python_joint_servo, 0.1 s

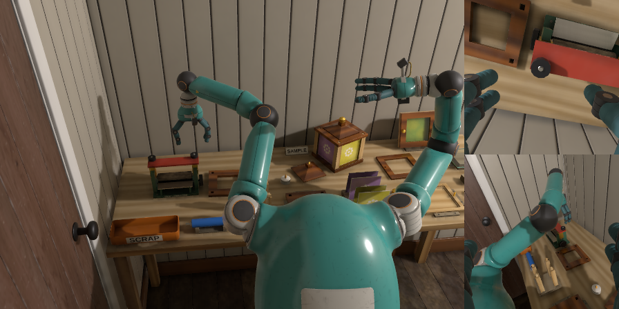R joints 117 66 12 114 118 -85 125, 311 -123 1294, 22 96 -19, 96 -25 -16, 126, tips 0 -75 146, 12 74 147, -12 74 147. L joints 156 13 101 83 -119 -99 -140, 515 406 1008, 1 1 -100, -26 97 0, 86, tips 0 52 145, 12 -51 147, -12 -51 147. Torso joints 300. Base. Camera -812 234 1878, 81 2 -58, 0 -100 -3
right.servo_j([2.050, 1.152, 0.212, 1.982, 2.053, -1.483, 2.185])
right.gripper.move(0.126)
right.move_thumb(0.000, -0.075, 0.146)
right.move_index(0.012, 0.074, 0.147)
right.move_middle(-0.012, 0.074, 0.147)
left.servo_j([2.723, 0.234, 1.771, 1.450, -2.076, -1.735, -2.447])
left.gripper.move(0.086)
left.move_thumb(0.000, 0.052, 0.145)
left.move_index(0.012, -0.051, 0.147)
left.move_middle(-0.012, -0.051, 0.147)
torso.move(0.300)
base.move(0.000, 0.000, 0.000)

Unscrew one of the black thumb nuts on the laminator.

left.servo_j([2.725, 0.233, 1.771, 1.454, -2.075, -1.734, -2.455])
left.gripper.move(0.087)
